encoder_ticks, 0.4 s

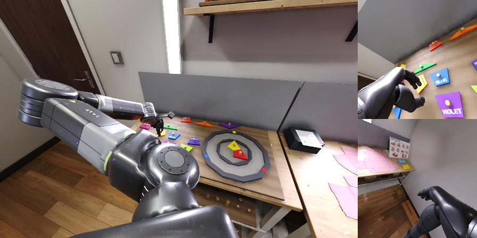R joints 19 128 27 91 125 -90 17, 312 -386 552, 0 0 -100, 100 0 0, 96, tips 15 -12 123, 21 106 124, 4 106 125, -13 107 122, -28 104 102. L joints 72 146 -108 116 51 -36 72, 8 676 78, -1 -1 -100, -23 -97 1, 27, tips 15 -26 125, 24 -67 125, 7 -67 126, -10 -40 66, -21 -39 59. Torso joints 276. Base. Head 79 36. Camera 30 86 582, 12 80 -59, 98 -19 -5
2268,3506,2351,3089,3473,1026,2244,96,15,-12,123,21,106,124,4,106,125,-13,107,122,-28,104,102,2873,3713,820,3364,2631,1638,2872,27,15,-26,125,24,-67,125,7,-67,126,-10,-40,66,-21,-39,59,276,0,0,2048,2948,2453

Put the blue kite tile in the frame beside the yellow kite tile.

2268,3505,2351,3089,3473,1026,2245,96,15,-12,123,21,106,124,4,106,125,-13,107,122,-28,104,102,2695,3687,690,3196,2711,1982,2856,27,15,-26,125,24,-67,125,7,-68,126,-10,-40,66,-21,-39,59,276,0,0,2048,2948,2453
